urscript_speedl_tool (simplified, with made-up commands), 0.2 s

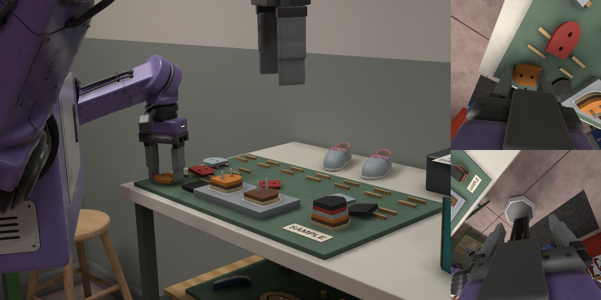R 61 96 769, 0 100 0, 15 0 -99, 94. L -144 386 1355, 0 100 -1, 89 0 -46, 52. Camera 1274, -1 24 97, 100 4 0

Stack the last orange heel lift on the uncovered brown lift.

right: speedl(in_tool([0.000, 0.000, 0.000, 0.00, 0.00, 0.00]), a=5)
right: rq_move(0)
left: speedl(in_tool([-0.021, 0.070, -0.164, 0.01, 0.04, 0.53]), a=5)
left: rq_move(143)
